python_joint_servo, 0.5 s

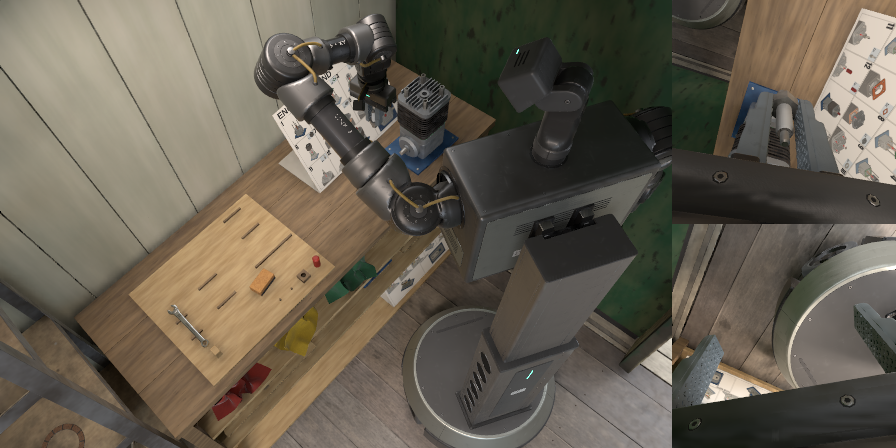R joints 17 28 -123 58 0 -25 -136, 106 -323 537, 0 0 -100, -97 26 0, 110. L joints 123 30 -115 118 -70 22 122, 465 215 1209, 0 0 -100, 80 60 0, 20. Torso joints 890. Base. Camera -494 492 2332, 52 -7 -85, -28 -96 -9
right.servo_j([0.297, 0.486, -2.142, 1.005, -0.007, -0.442, -2.378])
right.gripper.move(0.110)
left.servo_j([2.152, 0.526, -2.009, 2.066, -1.224, 0.377, 2.134])
left.gripper.move(0.020)
torso.move(0.890)
base.move(0.000, 0.000, 0.000)

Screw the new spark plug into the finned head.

right.servo_j([0.299, 0.489, -2.143, 1.011, -0.006, -0.445, -2.379])
left.servo_j([2.125, 0.174, -2.019, 1.594, -1.215, 0.533, 2.493])
left.gripper.move(0.016)
torso.move(0.889)
